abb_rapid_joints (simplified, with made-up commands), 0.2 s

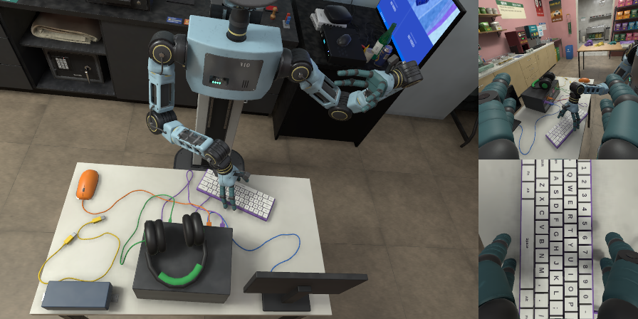R joints 17 5 -42 106 25 -88 72, 414 63 27, 19 43 -88, 92 -39 0, 112, tips 18 -66 131, 19 66 131, -19 66 131, -19 -66 131. L joints 5 52 62 115 -41 95 -120, 295 344 483, 40 -91 -7, -91 -39 -14, 112, tips 19 66 131, 19 -66 131, -19 -66 131, -19 66 131. Torso joints 685. Base. Camera 982 -114 1084, -56 15 -82, 2 99 17
T_ROB_R: MoveAbsJ [17.3,4.7,-42.4,106.1,25.3,-88.3,72.4], v10, fine, tool0;
T_ROB_R: g_MoveTo 111.7;
T_ROB_R: Set_thumb [18.3,-65.6,131.0];
T_ROB_R: Set_index [18.6,65.6,131.4];
T_ROB_R: Set_middle [-18.6,65.5,131.0];
T_ROB_R: Set_ring [-18.6,-66.2,131.0];
T_ROB_L: MoveAbsJ [5.5,51.5,62.3,115.1,-40.6,94.9,-120.3], v10, fine, tool0;
T_ROB_L: g_MoveTo 111.7;
T_ROB_L: Set_thumb [18.6,66.1,131.0];
T_ROB_L: Set_index [18.6,-66.2,131.0];
T_ROB_L: Set_middle [-18.6,-66.2,131.0];
T_ROB_L: Set_ring [-18.6,66.1,131.0];
Set_torso [685.0];
Set_base [0.0,0.0,0.0];

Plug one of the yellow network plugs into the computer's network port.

T_ROB_R: g_MoveTo 89.4;
T_ROB_R: Set_thumb [18.3,-56.7,133.1];
T_ROB_R: Set_index [18.6,53.9,133.9];
T_ROB_R: Set_middle [-18.6,52.8,133.6];
T_ROB_R: Set_ring [-18.6,-53.9,133.6];
Set_base [-0.1,-0.2,0.0];
